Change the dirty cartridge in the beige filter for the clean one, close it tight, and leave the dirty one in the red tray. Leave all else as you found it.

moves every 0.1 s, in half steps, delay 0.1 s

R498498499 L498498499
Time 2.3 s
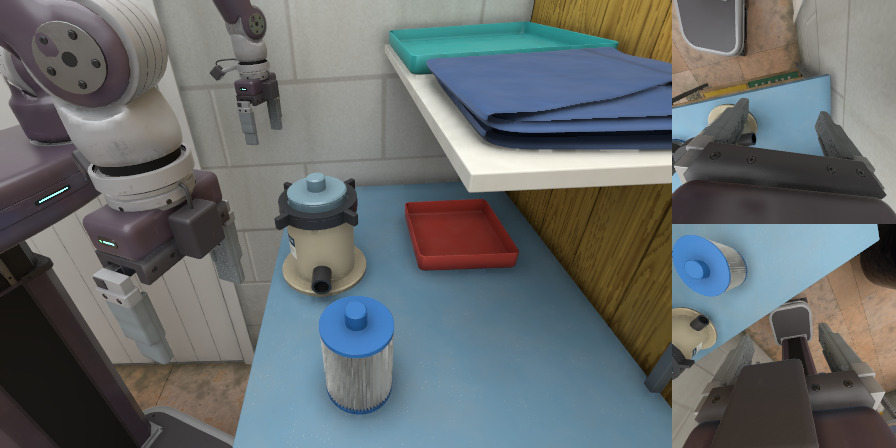C533 R462567315499600500460500408094e410464311 L454575460499600499541501591094e426461431

B501505500
B502517500
B504530500
B505536500
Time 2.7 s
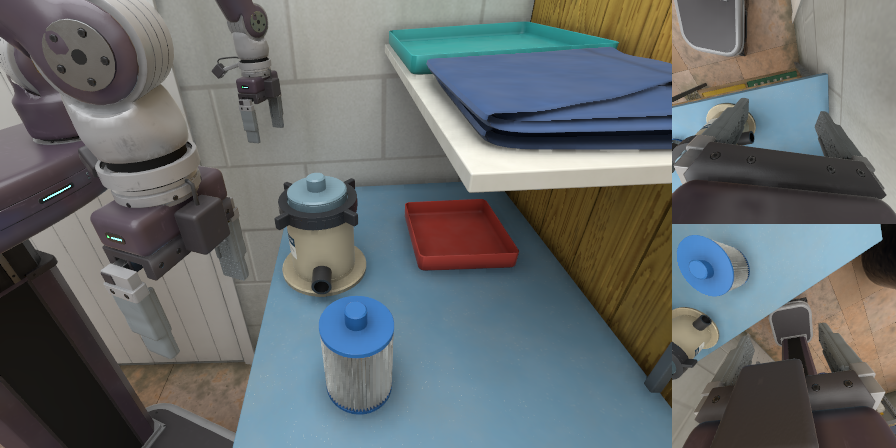C533 R464567318500600501460501408094e412464314 L455574463500600500541500591094e428461434

B505531501
R499500502 L499500502 B502518501
hold
hold
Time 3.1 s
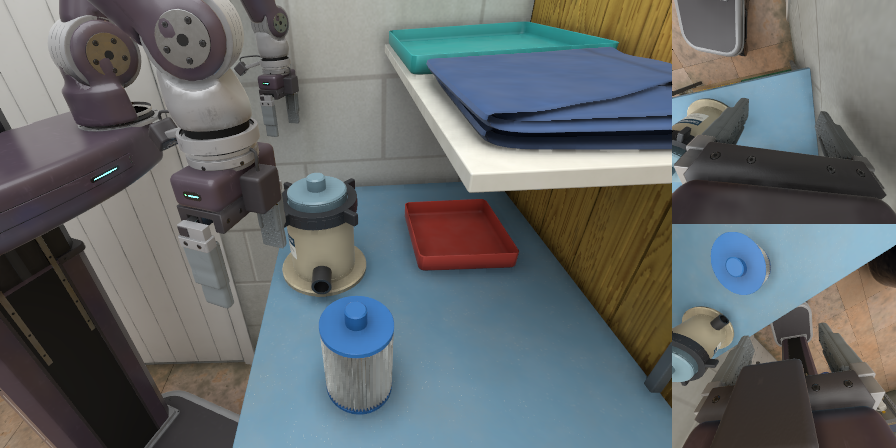C533 R472567331499600499461499408094e418464324 L463576476499600499540502591094e434461444

hold
hold
hold
hold
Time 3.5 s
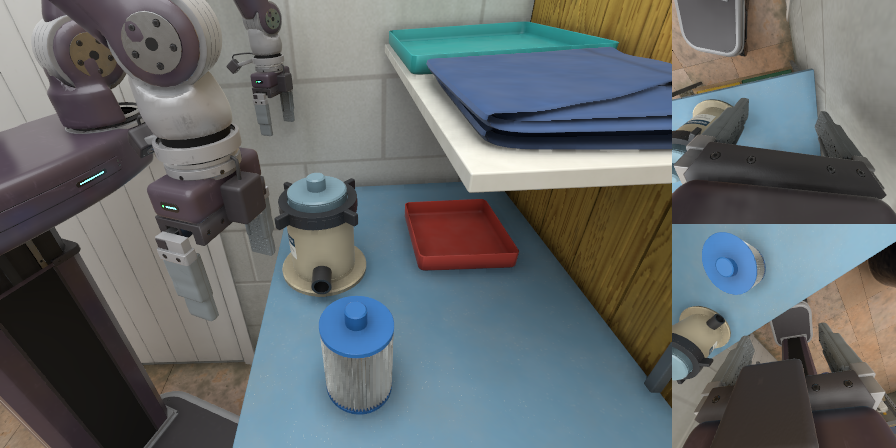C533 R469567327499600500460500408094e418464324 L461574472499600500541500591094e434461444

hold
hold
hold
hold
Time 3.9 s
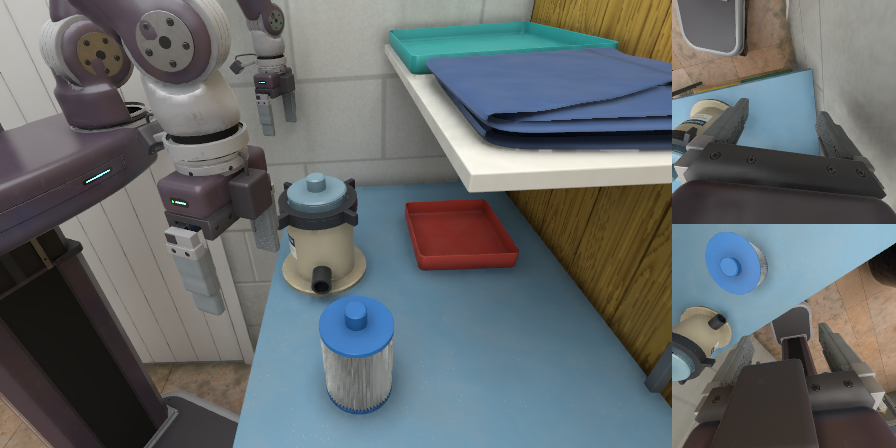C533 R470567328499600500460500408094e418464324 L461575473499600499540501591094e434461444

R499502502 L499502502
R499514502e500516500 L499514502e501516503
R498530499e500532500 L498530499e500532500
R497542497e500544500 L497542497e500544500
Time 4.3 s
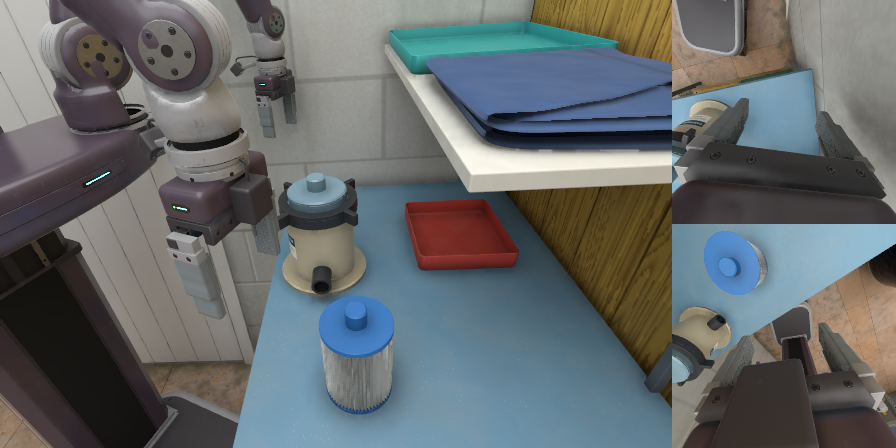C533 R470570328499600500460500408094e418465324 L461577474499600499540501591094e434462444

R497544497e502544501 L497544497e501546503
R496540499e500542500 L496540499e501544503
R497528501e497534501 L498528499e496534499
R497512501 L498512499
